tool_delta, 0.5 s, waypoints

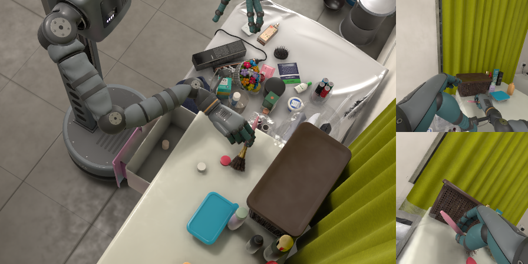R 248 1415 571, 52 76 -40, 51 -65 -57, 9, tips 14 34 124, 24 58 125, 6 58 125, -10 43 56, -22 42 51. L 186 1184 820, -16 66 -74, -82 33 47, 96, tips 15 12 123, 21 -106 124, 4 -106 125, -13 -107 122, -28 -104 102. Camera 2468, 7 92 39, 100 -7 0

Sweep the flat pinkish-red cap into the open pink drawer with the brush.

R497481498500499501491t500510497i499496498m500495498r500500500l500500500 L500500499500500500500
